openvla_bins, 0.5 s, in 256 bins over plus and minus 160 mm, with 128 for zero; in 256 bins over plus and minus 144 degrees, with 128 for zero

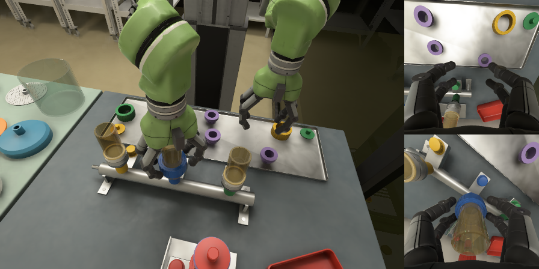R -60 54 452, -4 65 76, 90 -30 31, 56, tips 18 -36 146, 18 36 146, -18 36 146, -18 -36 146. L 147 -31 526, -4 65 76, 98 16 -8, 60, tips 18 38 146, 18 -38 146, -18 -38 146, -18 38 146. Base. Camera 518, 4 -65 -76

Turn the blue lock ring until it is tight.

128 128 128 131 93 86 114 128 128 128 128 128 128 128 128 128 128 128 128 128 128 128 128 128 128 120 128 128 128 128 128 128 128 128 128 128 128 128 128 128 128
